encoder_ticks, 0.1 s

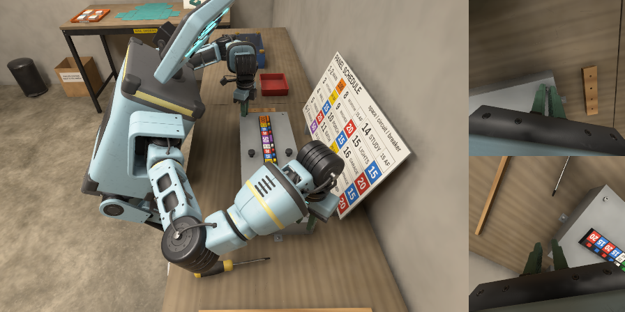R joints 107 86 -48 100 93 -114 160, 407 -544 976, 1 0 -100, -57 82 -1, 20. L joints 130 18 -80 112 102 -99 -124, 399 26 935, -1 2 -100, 64 77 1, 8. Torso joints 312. Base. Camera 160 -884 1565, 15 72 -68, 97 -23 -2
3260,3028,1501,3184,3110,748,3864,20,3530,2254,1139,3326,3203,916,636,8,312,0,0,2048

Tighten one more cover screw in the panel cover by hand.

3262,3025,1503,3182,3109,744,3864,20,3512,2253,1152,3328,3184,901,303,0,311,0,0,2048
